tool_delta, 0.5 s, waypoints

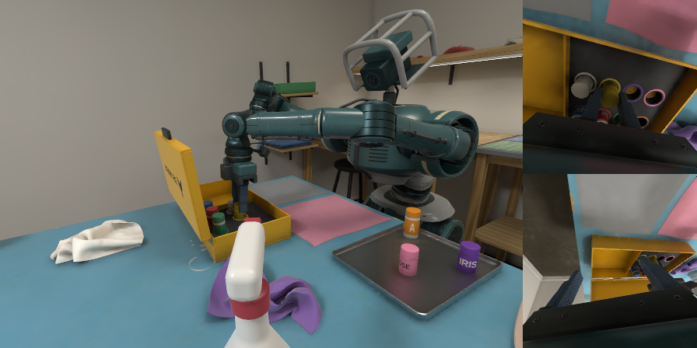R -57 172 912, -33 86 -38, 76 0 -65, 100. L -73 279 656, -6 100 -3, 47 0 -88, 28. Base. Camera 338, -2 29 96, 100 6 0

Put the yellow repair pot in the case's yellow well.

R500500500 L501499510500500500494
